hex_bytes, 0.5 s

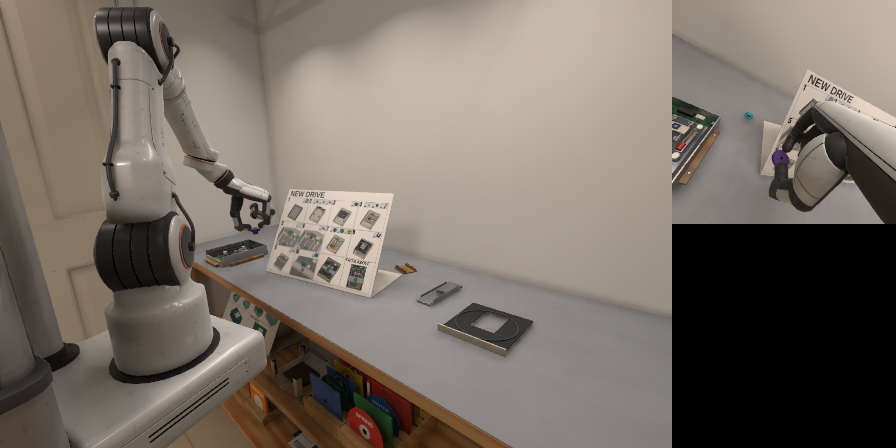R -284 267 1099, 0 100 9, 85 -5 53, 12, tips 24 42 154, 25 86 157, 9 64 89, -15 60 80, -31 60 73. Base. Camera 419, -2 23 97, 100 7 0

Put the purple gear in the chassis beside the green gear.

DEB5BF9AC7F27FE808FFF800800800800800800800800800800800800800800800800800800
